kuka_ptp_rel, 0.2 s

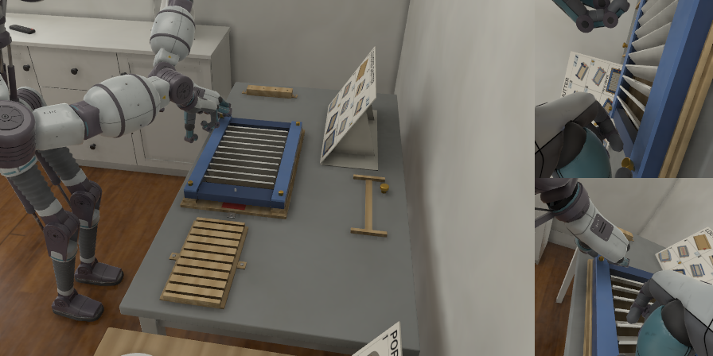R joints 68 44 -76 105 68 -51 -4, 624 -46 924, 0 -1 -100, 47 88 -1, 29, tips 24 24 134, 24 93 136, 9 55 93. L joints 95 34 -130 116 11 -87 82, 621 185 878, 30 58 -76, -94 30 -15, 13, tips 24 -35 133, 26 -82 135, 9 -54 93. Torso joints 556. Base. Camera 1044 -1325 1736, -13 80 -59, 99 17 0

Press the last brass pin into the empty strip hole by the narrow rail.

R: GRIP(29.5)
L: PTP_REL {A1 -1.66, A2 0.98, A3 1.40, A4 -0.75, A5 -1.21, A6 0.49, A7 -1.22}
L: GRIP(13.0)
